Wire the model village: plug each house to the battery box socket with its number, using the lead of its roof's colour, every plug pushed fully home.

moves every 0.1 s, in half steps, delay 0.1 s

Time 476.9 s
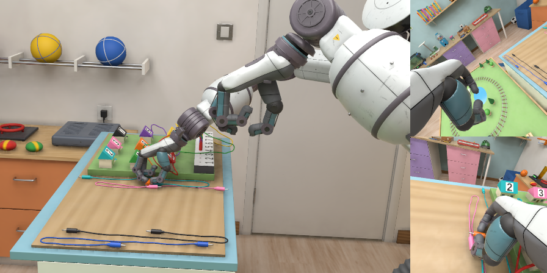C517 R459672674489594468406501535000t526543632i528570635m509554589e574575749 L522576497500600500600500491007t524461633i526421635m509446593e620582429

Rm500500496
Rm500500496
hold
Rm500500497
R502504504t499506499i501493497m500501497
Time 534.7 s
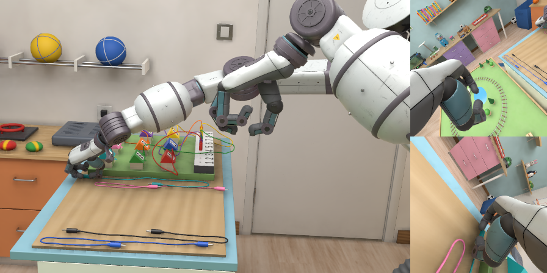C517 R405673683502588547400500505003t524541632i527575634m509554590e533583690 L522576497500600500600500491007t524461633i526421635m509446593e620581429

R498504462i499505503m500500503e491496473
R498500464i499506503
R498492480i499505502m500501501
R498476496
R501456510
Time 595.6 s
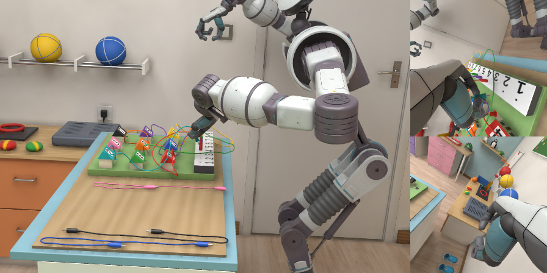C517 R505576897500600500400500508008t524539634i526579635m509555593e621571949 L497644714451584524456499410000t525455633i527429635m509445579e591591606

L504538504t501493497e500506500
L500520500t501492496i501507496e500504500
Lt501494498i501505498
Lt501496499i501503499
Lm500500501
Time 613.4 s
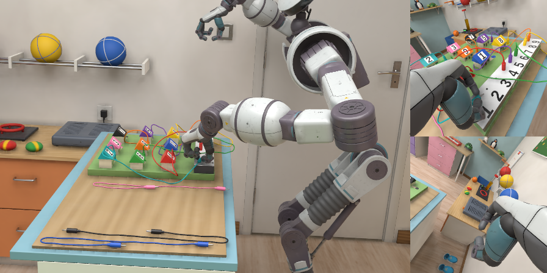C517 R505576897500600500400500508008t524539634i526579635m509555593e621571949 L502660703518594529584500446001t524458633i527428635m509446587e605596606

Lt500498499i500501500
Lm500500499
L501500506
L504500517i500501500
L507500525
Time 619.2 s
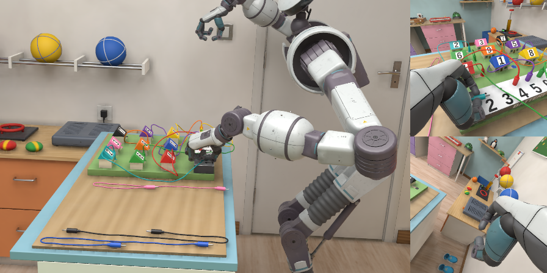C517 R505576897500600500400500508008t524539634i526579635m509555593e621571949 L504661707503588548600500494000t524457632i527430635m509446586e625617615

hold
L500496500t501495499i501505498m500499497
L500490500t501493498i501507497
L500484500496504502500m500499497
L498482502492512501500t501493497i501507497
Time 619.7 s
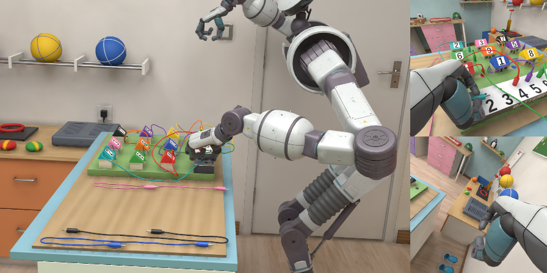C517 R505576897500600500400500508008t524539634i526579635m509555593e621571949 L504660707503588548600500494000t524457633i527430635m509445581e624616615

L498482502488522503500m500499498
L496486502484530502500
L498488502481532504500t501495498i501505497m500499499
L498488502479532506500t501497499i501503498e446436476
L500490504481532506500m500500501
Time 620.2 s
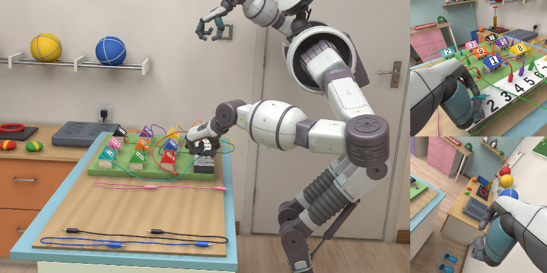C517 R505576897500600500400500508008t524539634i526579635m509555593e621571949 L504656707509593535596501472000t524457633i527430635m509444579e613603609

L498490504481532506500
L496492504481532508500
L496490504483534510500
L497492506483534510500
L497492506485532510500
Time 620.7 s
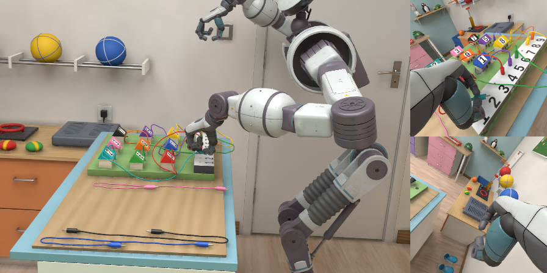C517 R505576897500600500400500508008t524539634i526579635m509555593e621571949 L503654707510598516584500446000t524457633i528430635m509444580e602591605

L497494508484532512500
L497496508486532513500
L497496508486532515500
L497496508486532515500
L499496508488532515500
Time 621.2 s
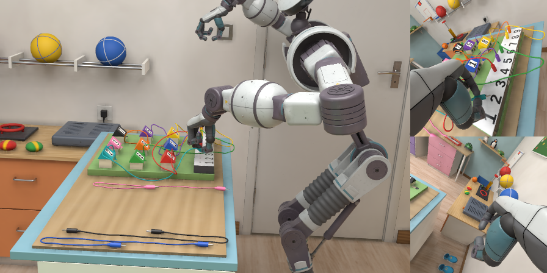C517 R505576897500600500400500508008t524539634i526579635m509555593e621571949 L502653708500600501566501425000t524457633i528430635m509444580e594583605

L499496508488532517500
L497498506490532517500
L495498505490532517500
L495498505492532517500
L497498508492532519500
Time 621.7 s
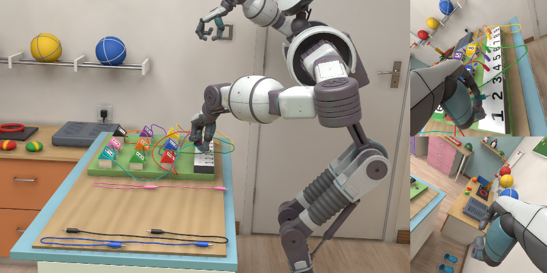C517 R505576897500600500400500508008t524539634i526579635m509555593e621571949 L500652709485599493542500409000t524457633i528430635m509444580e591579605

L497498508494532519500t501496499i500504499
L497498508494532519500m500500499
L497498508496532520500
L497500508498532520500i501504498
L497500508500532520500
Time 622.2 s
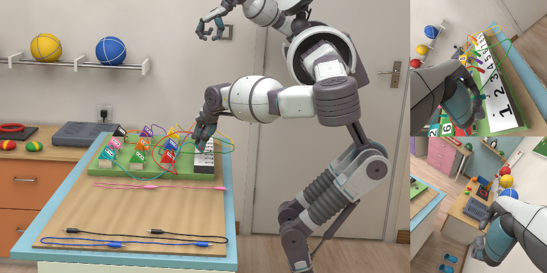C517 R505576897500600500400500508008t524539634i526579635m509555593e621571949 L499652711466594495514500401000t525457633i527430636m509444579e592580604

L497498508500532520500m500500501
L495498509500530518500
L493498511500528516500
L493498509501522512500
hold
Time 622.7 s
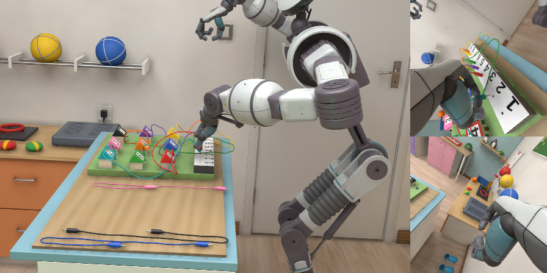C517 R505576897500600500400500508008t524539634i526579635m509555593e621571949 L497651714452587506488500401000t525457633i527430636m509444580e592580604

L500500502
hold
hold
L502508496e506502499
L505516493e510506499
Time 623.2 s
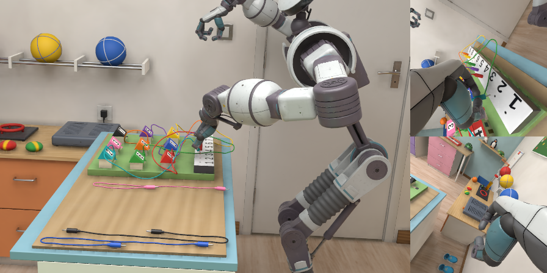C517 R505576897500600500400500508008t524539634i526579635m509555593e621571949 L497651714451587508485500401000t525457633i527430636m509444580e592580604

L502520496500500502500
L496516502
L493512505
L493508505
L498506504
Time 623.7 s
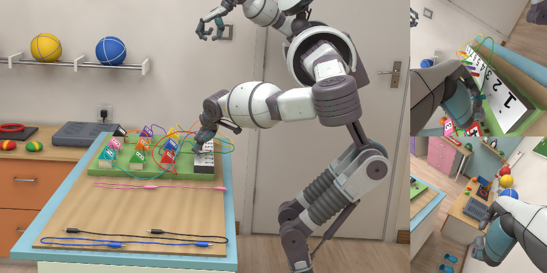C517 R505576897500600500400500508008t524539634i526579635m509555593e621571949 L497655714450586508485500401000t525457633i527430636m509444580e589578605

L502506502
L506504499
L506502499
L506500499
L506498499
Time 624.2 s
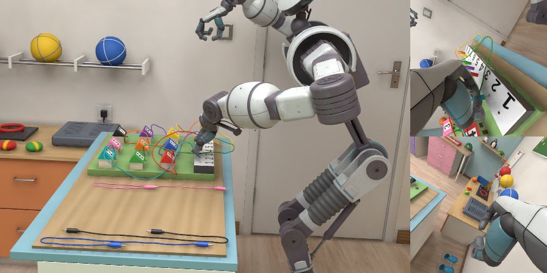C517 R505576897500600500400500508008t524539634i526579635m509555593e621571949 L497656714450586508485500401000t525457633i527430636m509444580e590578605

L510498497
L512498497
L512498497
L512498497
L512500497
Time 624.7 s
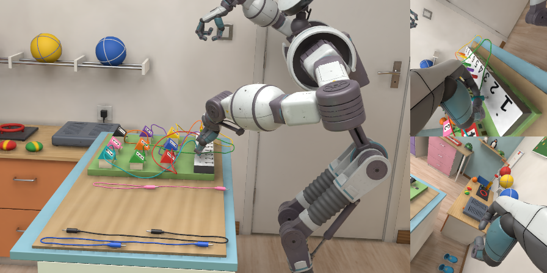C517 R505576897500600500400500508008t524539634i526579635m509555593e621571949 L500655714450586508485500401000t525457633i527430636m509444580e595584605

L512500497
L508500499
hold
L500500500
hold
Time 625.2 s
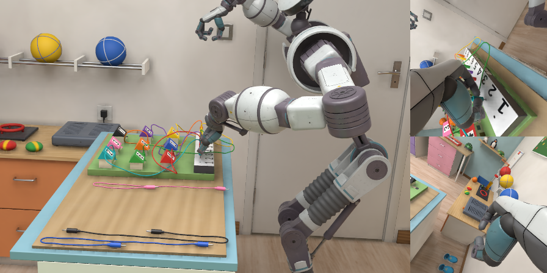C517 R505576897500600500400500508008t524539634i526579635m509555593e621571949 L502655714450586508485500401000t525457634i527430636m509444580e598586605

hold
Lt500493497i501507496m500501502
L500502500t501489495i502511494m500501501
L500508500t501488494i502512493m500500499
L500512498
L500516498t502486493i503514492
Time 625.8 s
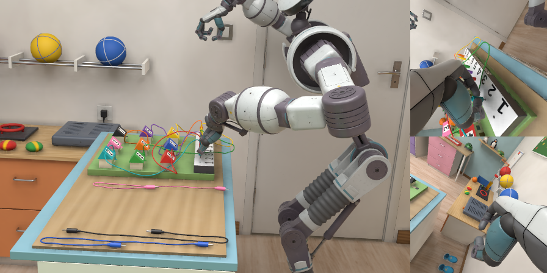C517 R505576897500600500400500508008t524539634i526579635m509555593e621571949 L502656714450586508485500401000t524457633i527430636m509445580e598586605

L500520496t502483492i503516491
Lt503481491i504519489m500500499
Lt503480489i502521486
L498500498t505478487i501523484
L498494500t506476486i504525483
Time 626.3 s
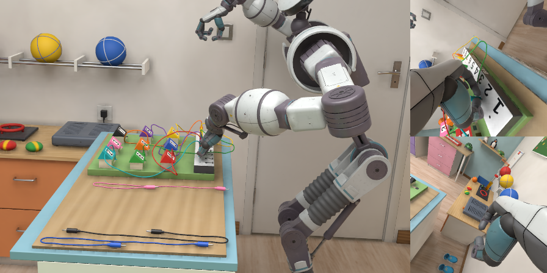C517 R505576897500600500400500508008t524539634i526579635m509555593e621571949 L502658713450586508485500401000t522455633i528429637m509444579e598586605

hold
hold
L498496500
hold
hold
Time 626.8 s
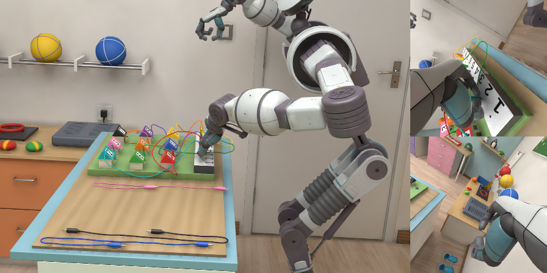C517 R505576897500600500400500508008t524539634i526579635m509555593e621571949 L502657713450586508485500401000t523455633i527429638m509445579e598586605

Lt504476486i506526481
hold
Lt504479488i505523484m500500501
Lt502489494i502512491m500501507
Lt501501499i500499496m500499509
Lt501505500i500495498m500501512
Lt500505500i499494498m499500511
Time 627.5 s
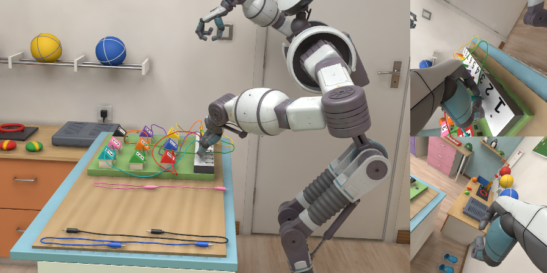C517 R505576897500600500400500508008t524539634i526579635m509555593e621571949 L501657713450586508485500401000t524455633i527428636m509445585e598586605

Lm499500509
Li500498500m499499507
hold
Li500501500
hold
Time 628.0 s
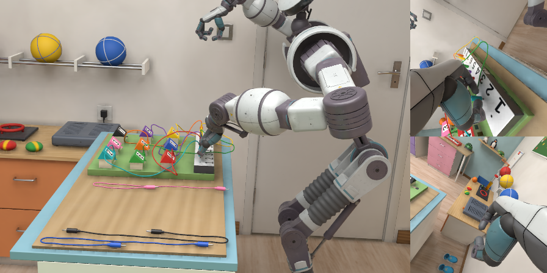C517 R505576897500600500400500508008t524539634i526579635m509555593e621571949 L502656713450586508485500401005t524460633i526423635m508446594e599587605

L496494502m500499502
L496480502
L494468501
L494462501m500499500
L496470502
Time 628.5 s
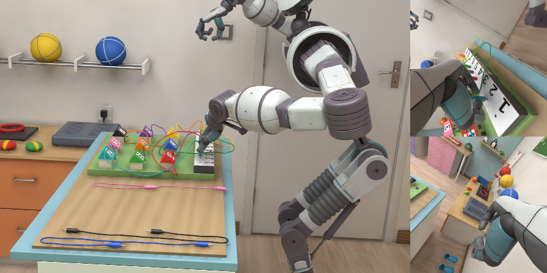C517 R505576897500600500400500508008t524539634i526579635m509555593e621571949 L501652713450586508485500401005t524460633i526423635m508445596e599587605

Lm500500498
Lm500500498
hold
Lm500500499
L498500502t500498500i500502500
L494500503t500495500i500505500
